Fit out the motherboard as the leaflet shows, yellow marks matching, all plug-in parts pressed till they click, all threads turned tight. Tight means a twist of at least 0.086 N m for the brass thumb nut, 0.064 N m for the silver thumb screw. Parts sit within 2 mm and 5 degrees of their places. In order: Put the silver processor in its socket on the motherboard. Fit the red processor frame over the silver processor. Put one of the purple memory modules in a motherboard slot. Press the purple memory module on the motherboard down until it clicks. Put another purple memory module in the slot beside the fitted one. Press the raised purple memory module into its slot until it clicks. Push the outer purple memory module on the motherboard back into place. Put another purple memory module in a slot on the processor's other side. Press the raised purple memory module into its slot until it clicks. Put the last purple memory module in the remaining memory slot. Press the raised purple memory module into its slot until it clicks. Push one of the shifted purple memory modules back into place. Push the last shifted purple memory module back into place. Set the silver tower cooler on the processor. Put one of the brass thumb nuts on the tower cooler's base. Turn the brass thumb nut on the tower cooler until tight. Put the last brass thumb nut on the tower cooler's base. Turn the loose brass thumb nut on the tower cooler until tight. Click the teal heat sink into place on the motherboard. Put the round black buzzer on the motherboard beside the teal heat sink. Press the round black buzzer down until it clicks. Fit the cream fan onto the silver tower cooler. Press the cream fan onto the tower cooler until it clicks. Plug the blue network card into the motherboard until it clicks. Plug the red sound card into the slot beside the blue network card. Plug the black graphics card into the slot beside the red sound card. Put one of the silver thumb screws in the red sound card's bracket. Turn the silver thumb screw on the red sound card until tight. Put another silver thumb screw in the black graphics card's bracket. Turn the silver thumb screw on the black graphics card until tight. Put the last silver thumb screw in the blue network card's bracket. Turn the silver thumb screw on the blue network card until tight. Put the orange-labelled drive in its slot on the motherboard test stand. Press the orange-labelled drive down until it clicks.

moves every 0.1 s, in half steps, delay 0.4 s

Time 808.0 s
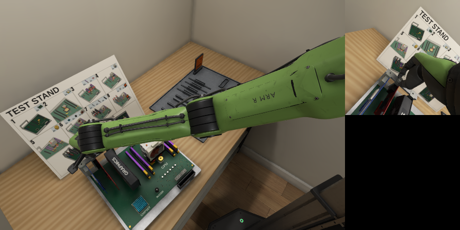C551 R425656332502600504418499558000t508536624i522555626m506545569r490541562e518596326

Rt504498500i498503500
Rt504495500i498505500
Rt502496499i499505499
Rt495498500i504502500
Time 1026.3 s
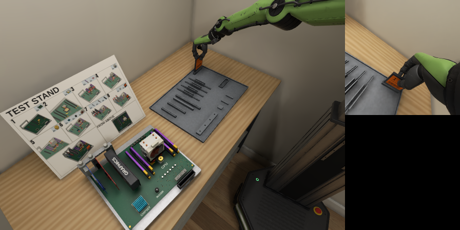C551 R532659477500600500421500562008t515536625i523561626m506557626r490540567e586573412

Rt501519495i499496498m500491497r500500497
Rt502524492i498494497m499490496
Rt502521492i498491496m499489495r500500497
Rr500500497
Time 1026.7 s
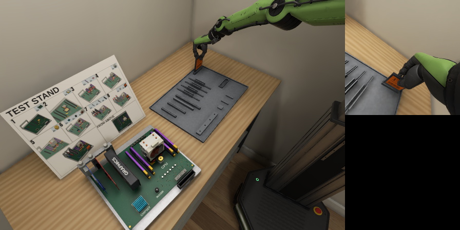C551 R532659477500600500421500562005t515535625i524555626m506556626r490540567e586573412

Rr500500497
Rr500500497
hold
R500494500r500501497
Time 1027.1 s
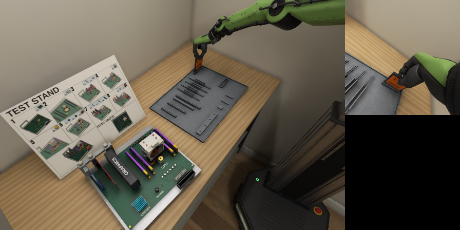C551 R532659477500600500421500562002t515539625i524556626m506555626r490540563e586573412

R500478500e500476502
R500462500e500460502
R500454498r500501498e500452502
R502460498e500460500
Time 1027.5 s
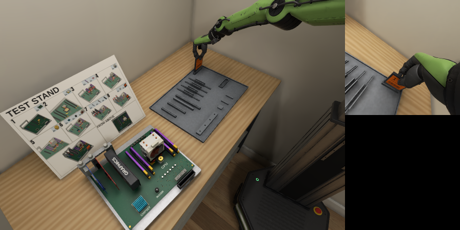C551 R532659477500600500421500562002t515539625i524555625m507555626r490540560e586573412

R500472498e500472500
hold
R500500500
Ri497491497m498488494r500501500
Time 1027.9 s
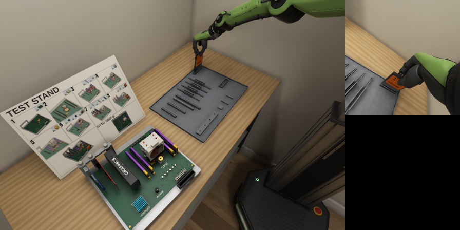C551 R532653478500600500422500562002t515539625i524555625m507555626r490542557e586566413

hold
hold
R460486490512492501500
R421476478524482501500
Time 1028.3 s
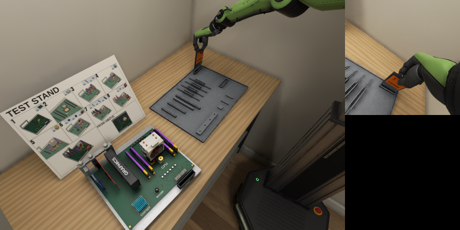C551 R532650477500600500421500562002t515539625i524555625m507555626r490542556e586563412

R400474463530476501500
R404478455530478501500
R410480448528478503500
R419484440528480503500
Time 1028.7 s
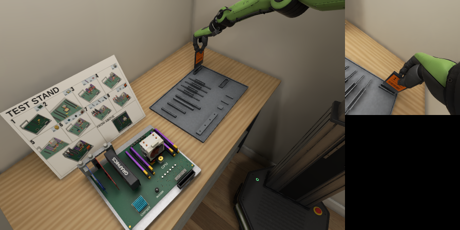C551 R529649477500600503420498560002t515539625i523556626m505554626r490543556e585562412

R425488428526482503500
R432492419526482505500t501519493
R442498411524484505500
R453502406520486505500
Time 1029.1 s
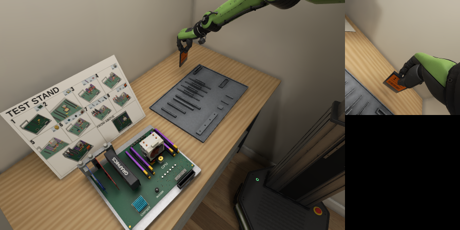C551 R509644469497597524412486545002t515539625i523556626m505554626r490543556e576555410

R467502400518490507500
R479502397516494507500
R491502395512496507500
R501502396508498506500
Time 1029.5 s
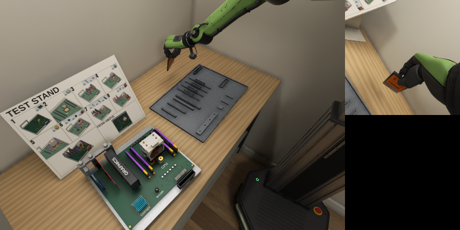C551 R495642455490592539408477531002t515539625i523556626m505554626r490543556e568551406

R511502394506500508500
R519500399504504508500
R525498401500506508500
R531494401498506508500
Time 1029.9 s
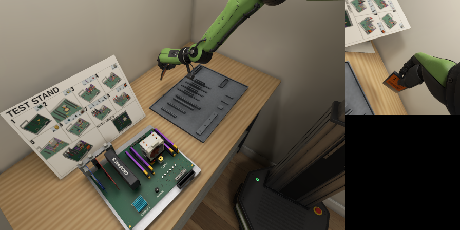C551 R489643432483585550407469521002t515538625i523556626m505554626r490543556e564550403

R535492402496508508500
R537490404494512506500
R539488404490514506500
R539486406486514505500
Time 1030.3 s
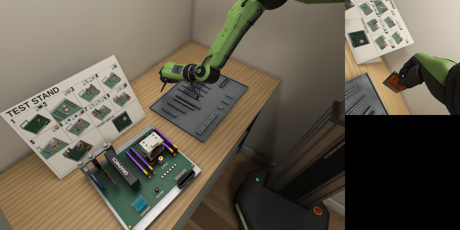C551 R492643410479582553410463522002t515538625i523556626m505554626r490543556e563552401

R541484408484514505500
R539484408482516503500t500519493m500488493
R535486406480518503500
R533488403476518501500
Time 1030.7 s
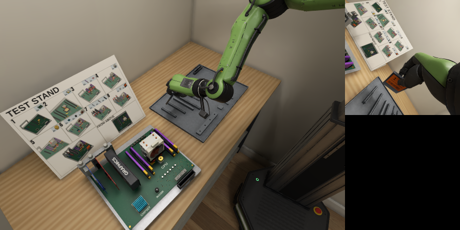C551 R499640389479584551414460531002t515538625i523556626m505554626r490543556e564558399

R527492403476518499500
R521496403474518497500
R511502400474516495500
R503508400474514493500
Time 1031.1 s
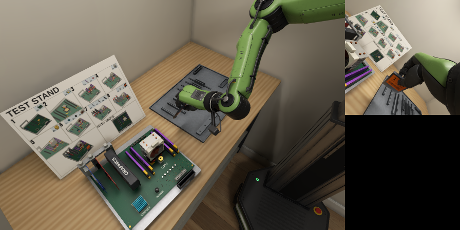C551 R508637369481589542420462546002t515538625i523556626m505554625r490543556e567568396

R495516402475512489500
R489522401475508489500
R483528405477504487500
R480532413481502487500
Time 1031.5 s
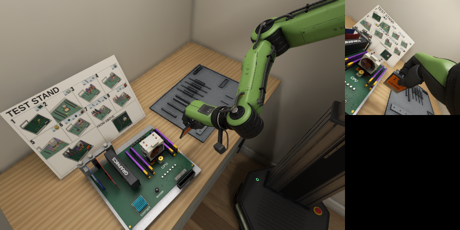C551 R512637347488596526426474562002t515538625i523556626m505554625r490543556e569582385

R489522445488500491500
R497508480
Rt499519493
hold
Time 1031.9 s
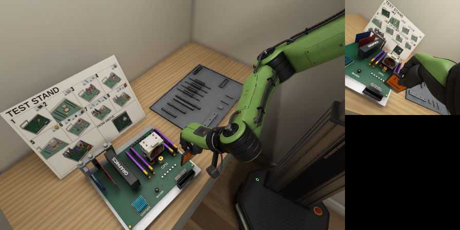C551 R510641326498600509429492570002t515538625i523556626m505554625r490543556e570593367

hold
hold
R500510500496490504500
R500520500492482508500
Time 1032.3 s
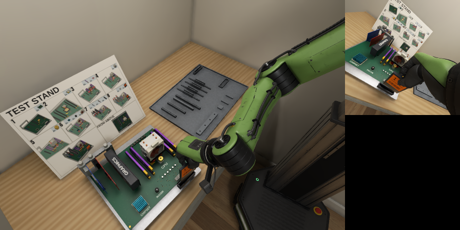C551 R509644319502600504429499570002t515538625i523556626m505554625r490543556e570595360

R502516502494486506500
hold
hold
hold
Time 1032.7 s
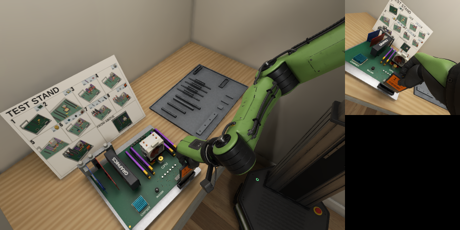C551 R509645319500600503427498568002t515538625i523556626m505554625r490543556e571595361

hold
hold
hold
R500500500
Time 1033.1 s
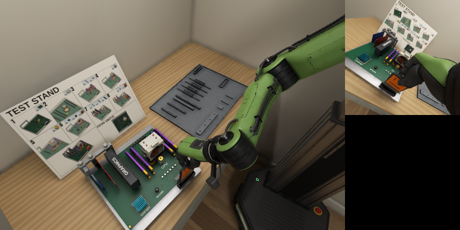C551 R509647319498600500423498564002t515538625i523556626m505554625r490543556e572595364

R500502500
R500504500
R500506500e500508502
R500506500e500510502
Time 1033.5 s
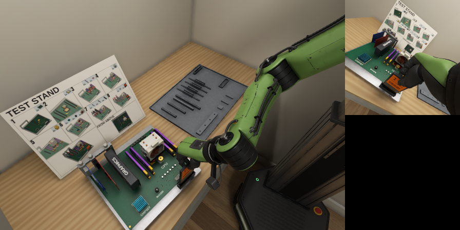C551 R509647319498600500423498564002t515538625i523556626m505554625r490543556e572595364

R500506500e500510502
R500506498e500508502
R500508498e500510502
R502508500e500510502
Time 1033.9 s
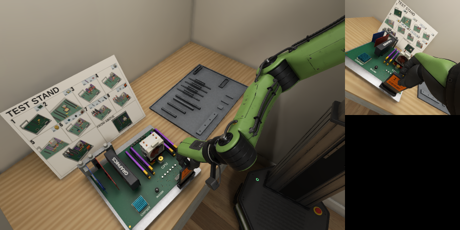C551 R509648319498600500423498564002t515538625i523556626m505554625r490543556e572595364

R502508500e500510502
R500510500e500510502
R500510500e500512500
R500510500e500512502
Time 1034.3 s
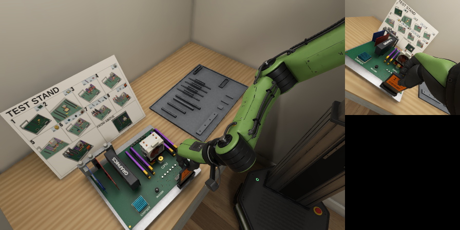C551 R509650319498600500423498564002t515538625i523556626m505554625r490543556e572597364

R500508500e500510502
R500508500e500510502
R500508500e500510502
R500508500e500510502
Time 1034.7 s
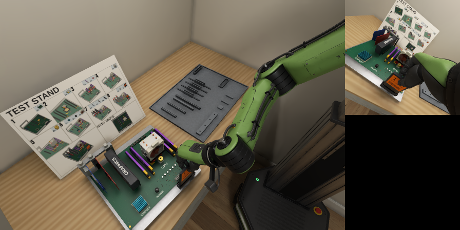C551 R509652319498600500423498564002t515538625i523556626m505554625r490543556e572599364

R500506500t498519493e500508502
R500506500e500508502
R502506500e500506502
R502504500e500506502
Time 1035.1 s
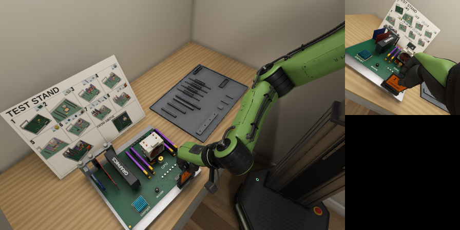C551 R509654319498600500423498564002t515538625i523556626m505554625r490543556e572601364

R500502500e500504502
R500502500e500504500
hold
hold
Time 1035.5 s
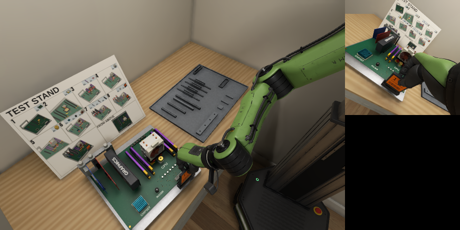C551 R509655319498600500423498564002t514538625i523555626m505554625r490543556e572603364

hold
hold
R500500500t499514495i499493497m500491496
Rt500505499i500498499m500497499
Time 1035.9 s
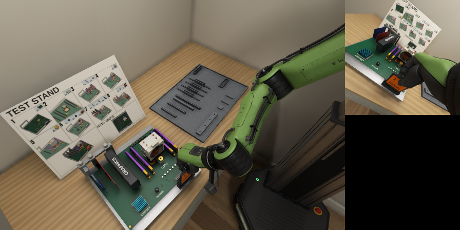C551 R509656319498600500423498564002t514538625i523555626m505554625r490543556e572603364

Rt500499500i500501500m500501500
Rt500498500i500502500m500502500
Rt500497500i500503500m500503500
Rt500496500i500504500m500504500
R500498500t500495499i500505500m501506500r500498504
Rt500497499i500503500m501504500r500499505
Rt501499499r500499505
Rm501501500r500499505
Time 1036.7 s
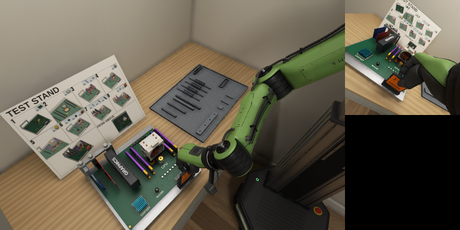C551 R509656319498600500423498564007t514535625i523558626m505556625r490543556e572604364

R500500500r500499505
hold
hold
R500498500
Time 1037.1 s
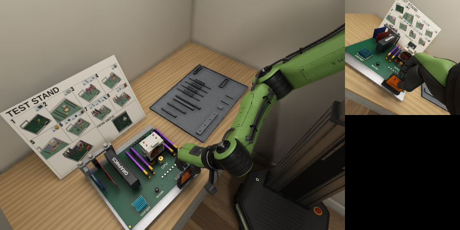C551 R509655319498600500423498564016t514531625i523562626m505561625r490542560e572603364

R500496500
R500490500500500502500
R502484500502500502500
R502476500
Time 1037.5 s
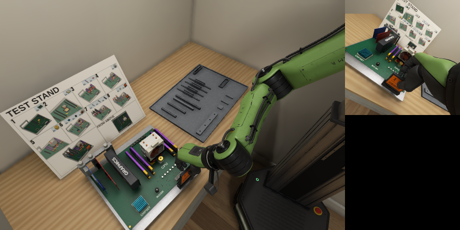C551 R509655319498600500423498564015t515531624i523562626m506562625r490541566e572603364

R500470498504500502500
R500478500
hold
hold
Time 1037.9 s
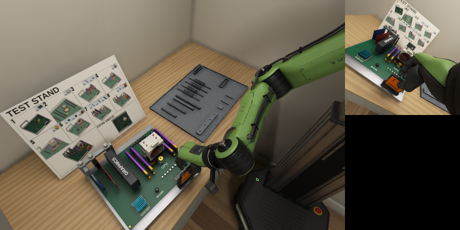C551 R509653319497600501423497564015t515531624i523562626m506562625r490541566e572603365

hold
Rt504502500i501505501m500501500
Rt526512497i503525501m500512504r500499507
Rt545531485i504556491m500544504r498508534
Rt544546469i502563480m499571490r495549553
Rt521554458i500551473m498567479r492593530
